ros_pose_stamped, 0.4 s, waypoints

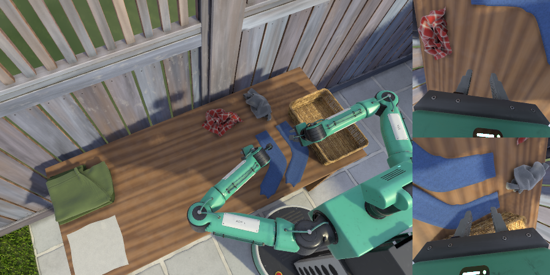R 523 -74 947, 42 1 -91, 91 -1 42, 41. L 527 221 947, 41 1 -91, -91 0 -41, 40. Base. Camera 119 644 2326, 39 -19 -90, -43 -90 1
right_pose: {position: {x: 0.5226, y: -0.0743, z: 0.9472}, orientation: {x: 0.693, y: 0.689, z: 0.154, w: 0.149}}
right_gripper: {position: 0.0410}
left_pose: {position: {x: 0.5272, y: 0.2213, z: 0.9466}, orientation: {x: -0.692, y: 0.690, z: -0.147, w: 0.153}}
left_gripper: {position: 0.0395}
base: {forward: 0.0000, left: 0.0000, turn_left: 0.000}

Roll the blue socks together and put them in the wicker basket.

right_pose: {position: {x: 0.5233, y: -0.0736, z: 0.9469}, orientation: {x: 0.693, y: 0.689, z: 0.153, w: 0.149}}
left_pose: {position: {x: 0.5279, y: 0.2219, z: 0.9460}, orientation: {x: -0.692, y: 0.690, z: -0.147, w: 0.153}}
base: {forward: 0.0001, left: -0.0292, turn_left: 0.000}
